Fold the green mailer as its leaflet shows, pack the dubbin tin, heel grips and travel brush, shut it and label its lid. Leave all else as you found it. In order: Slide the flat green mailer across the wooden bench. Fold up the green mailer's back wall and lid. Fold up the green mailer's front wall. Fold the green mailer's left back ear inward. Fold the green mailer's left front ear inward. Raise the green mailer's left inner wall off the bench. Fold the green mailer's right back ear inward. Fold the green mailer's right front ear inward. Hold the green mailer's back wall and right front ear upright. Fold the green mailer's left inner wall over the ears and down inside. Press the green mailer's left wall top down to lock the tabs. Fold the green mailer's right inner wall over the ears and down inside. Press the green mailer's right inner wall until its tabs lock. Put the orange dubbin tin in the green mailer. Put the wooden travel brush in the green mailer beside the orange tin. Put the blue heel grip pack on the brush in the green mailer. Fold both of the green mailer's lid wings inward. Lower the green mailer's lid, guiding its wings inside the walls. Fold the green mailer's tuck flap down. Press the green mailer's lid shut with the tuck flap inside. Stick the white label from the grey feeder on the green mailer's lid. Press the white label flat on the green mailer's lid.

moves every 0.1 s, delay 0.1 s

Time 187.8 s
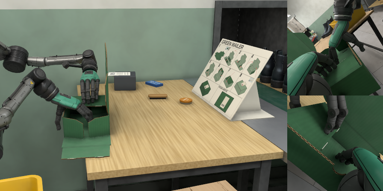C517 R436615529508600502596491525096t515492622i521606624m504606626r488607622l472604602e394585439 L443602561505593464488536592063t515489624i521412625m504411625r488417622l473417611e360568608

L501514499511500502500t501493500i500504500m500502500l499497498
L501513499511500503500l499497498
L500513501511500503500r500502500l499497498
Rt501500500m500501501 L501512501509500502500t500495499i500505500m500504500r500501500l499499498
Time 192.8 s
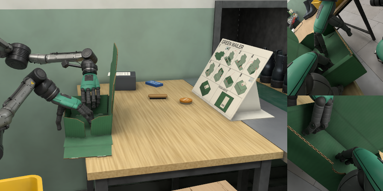C517 R437615529508600502596492525096t516492623i521606624m504607625r488607622l472604602e394585439 L442609566501600491487509599021t516468624i521432626m504432625r487432622l473434609e362565610

Lm500500501
Rm501489502 Lt500500499r500501500
Lt500497499i500501500
Rt499500500 Lt500494498i500502500r500502499
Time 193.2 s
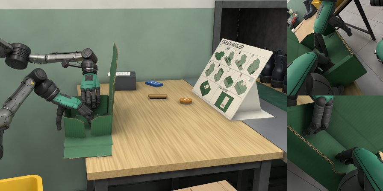C517 R437615529508600502596492525096t516492623i521606624m504607625r488607622l472604602e394585439 L442609566501600491487509599023t516469624i521431625m504431625r487433622l473434609e362565610

Lt501489497i500504500m500502499
Rm501488502 Lt501488496i500505499m500503499
Lt501490497
Lt501492498l500501500
Lt501493498i499503499m500502499
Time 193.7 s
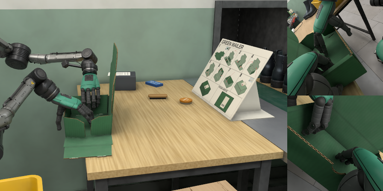C517 R437615529508600502596492525096t515491623i521606624m504607625r488607622l472604602e394585439 L442609566501600491487509599020t516467624i521432625m504432625r487433621l472434609e362565610

Lt501494499i499503500
Rt500501500 Li500502500r500501500
Lm500501500
Lt500496499
Rm501487502 Lt500498499i500501500
Lt500499500m500501500
Rt501500500 Lt500499500
Lt500500499i500501500
Lt500500499m501500500
hold
Lt500497500
Lt501493499i500502499m500501499
Lt501489497i500504499m499502499
Rt499500501 Lt501492498
Rm501486503 Lt500494499i500503500
Lt500495499
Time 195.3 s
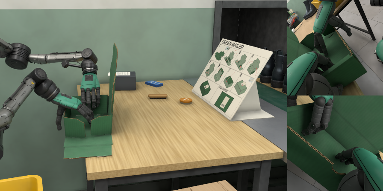C517 R437615529508600502596492525096t516492623i521606624m504607625r488607622l472604602e394585439 L442609566501600491487509599020t516467624i521432625m504431625r487433622l472434609e362565610

Rt500501500 Lt500497499i499502499m500501500
Lt500498499i499501499
Lt500499499m501500500
Li500501500
Rm501486502 Lt500494499i500503500m500501500
Lt501490497i500505499m500502499
Lt501488497i500506499m500503500
Lt501491497i500504499
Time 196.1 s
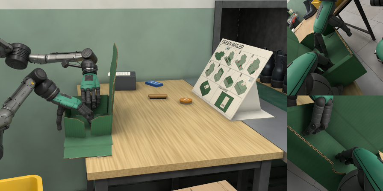C517 R437615529508600502596491525096t516492623i521606624m504607625r488607622l472604602e394585439 L442609566501600491487509599020t516466624i521432625m504432625r487433622l472434609e362565610

Lt500493498i500503499m500502499
Lt500496499i500502500m500501500
Lt500498500i500501500
Rt500501500
Rt500501500 Lm500500499
Rt500500499 Lt500499500i500501500
Rt500499500
Lt499500500i500500499
Lm500500501
Rt500501500
Lt501494498i500503500m500501500
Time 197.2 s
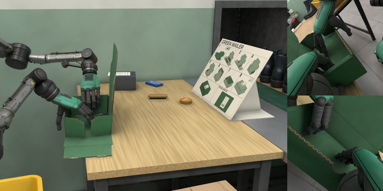C517 R437615529508600502596491525096t515491623i521606624m504607625r488607622l472604602e394585439 L442609566501600491487509599022t515468624i521431625m504431625r487433622l472434609e362565610

Lt502480492i500510498m500505498r501502499
Lt504467484i499517495m500509496r501505499
Lt505461479i499521493m500511496r501506499
hold
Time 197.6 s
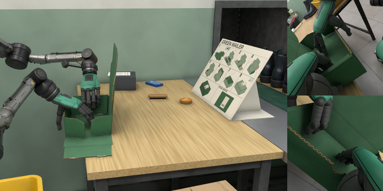C517 R437615529508600502596491525096t516492623i521606624m504606625r488607622l472604602e394585439 L442610567501600491487509599016t516464623i520433625m504433624r488434621l472434609e362565610

Li500519494m500509497r500505499l500501500
R497507499 Lt506465480i500518494m500508498r500505499l500502500
R497501500m503487502 Lt505468481i500516494m500507498l500503500
R498496500 L502497497i499517494r500503499
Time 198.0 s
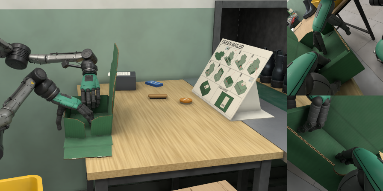C517 R437615529508600502597492525096t515492623i521606624m503605625r488607622l472604602e394585439 L442610567501600492487508599004t516458621i521439624m504439623r488439621l472436609e361565610

R502496501t500499501 L504498499t505467481m501508498r500504499l500502500
R505499501t500497500m501496500 L506498500i499519493l500502500
R508500501t500496500m501501500 L508499501500499500500m501509497
R509500502500499501500m500504500 L509500501
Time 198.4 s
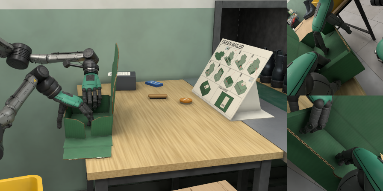C517 R438614529505600501597495525095t515490623i521606624m505594627r488607622l472604602e395585440 L444609567501600491487509599003t516457622i522439624m505439624r488438621l472437609e363565609

R510501502m500506499 L509500502t505467480r500506498l501503499
R510501502m499507499 L509500502
R509500501m499507499 L508500502
R505495502500499500500m499506499 L506500501500499500500
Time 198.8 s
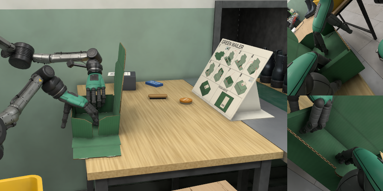C517 R442614530504600501596496526096t515487623i521606624m505602626r488607622l472604602e397585441 L448609567501600491487509599003t517457622i523439625m505439624r487440621l473439609e366564608

R497478503
R490461506m499502500e510499513
R489452510
R491456511
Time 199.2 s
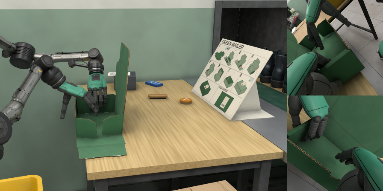C517 R440603532504600501596495527096t515487623i521606624m504606625r488607622l472604602e400585444 L449609568501600491486509599003t517457622i523439625m505439624r487440621l473440609e367564607

R495473507
hold
R500499500 Lt503467481i497520492r501506498l499500500
hold
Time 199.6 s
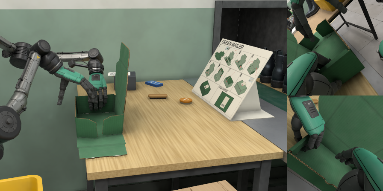C517 R439593534504600501596496527096t515487623i521606624m504607625r488607622l472604602e403584452 L449609568501600491486509599003t517457622i523439625m505439624r487440621l473440609e367564607

hold
Lt503468480l500501500
L500500501
R499501500
hold
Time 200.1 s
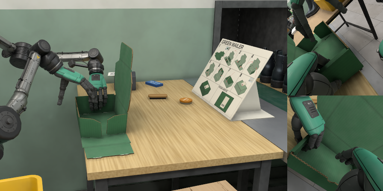C517 R439593534504600501596496527096t515487623i521606624m504607625r488607622l472604602e403584452 L449610568501600491486509599003t517457622i521438625m505439624r488441621l473440609e367564607

hold
R498499502t500501500m500499500
R490497514501497497500t500506501i500494501m500494500r500494500l501496502 L500499500501501499500
R480496527502495494500t500511501i500489501m500488500r500488500l501492505 L500499500501503499500
